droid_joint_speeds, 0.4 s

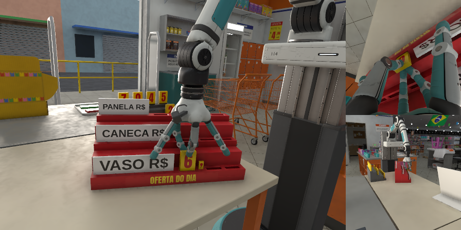R joints -3 57 95 2 28 111, 601 37 94, 0 1 -100, -32 -95 -1, 7, tips 0 -13 145, 100 -32 140, 6 9 146, -6 9 146, -100 -33 140. Torso joints 857. Base. Camera 924 474 338, -50 -82 -26, -86 51 6

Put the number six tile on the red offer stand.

[0.00, 0.00, -0.01, 0.00, 0.00, 0.00, 1.00, 0.000, -0.061, 0.047, 0.000, 0.000, 0.000, 0.020, 0.052, 0.038, -0.018, 0.052, 0.035, 0.000, 0.000, 0.000, 0.000, 0.000, 0.000, 0.000]
